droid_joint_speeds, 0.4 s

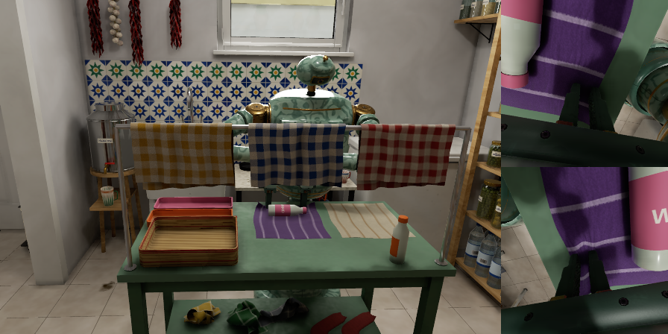R joints 73 55 -91 138 97 -105 27, 310 -199 13, -1 0 -100, 100 0 -1, 14. L joints 76 3 -94 108 105 -114 53, 311 -54 13, -1 1 -100, -100 0 1, 14. Torso joints 301. Base. Camera 1637 -348 596, -95 5 -30, 5 100 2

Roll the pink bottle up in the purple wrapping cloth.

[0.01, 0.00, 0.01, -0.04, 0.02, 0.01, -0.04, 0.94, 0.00, 0.01, 0.01, -0.02, -0.01, 0.00, -0.03, 0.95, 0.000, 0.000, 0.000, 0.000]
